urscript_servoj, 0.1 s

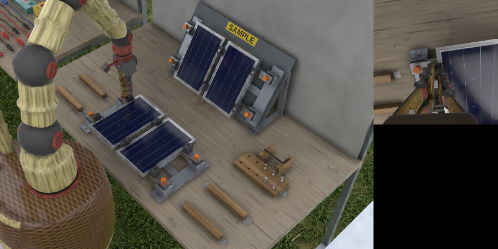R joints -27 15 37 95 -1 32 32, 499 240 119, 1 -1 -100, -7 -100 1, 5. Torso joints 319. Base. Camera -280 -1014 1475, 45 52 -73, 75 -66 0
servoj([-0.4783, 0.2580, 0.6410, 1.6638, -0.0206, 0.5652, 0.5662])
rq_move(245)
set_torso([0.319])
set_base([0.000, 0.000, 0.0000])

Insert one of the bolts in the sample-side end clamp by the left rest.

servoj([-0.4808, 0.2651, 0.6423, 1.6588, -0.0212, 0.5616, 0.5690])
rq_move(255)
